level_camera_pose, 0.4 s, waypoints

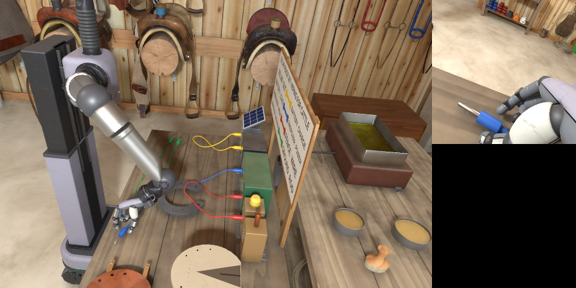R -228 742 642, -13 89 -43, -96 0 27, 16, tips 13 20 105, 13 59 105, 5 37 62, -8 33 56. Base. Camera 759, 4 54 84, 100 -7 0
R443685410487589457404500527016t500500500i500500500m500500500r500500500 B500500500

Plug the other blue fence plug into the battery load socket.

R443687410487589457404500527016m500500499
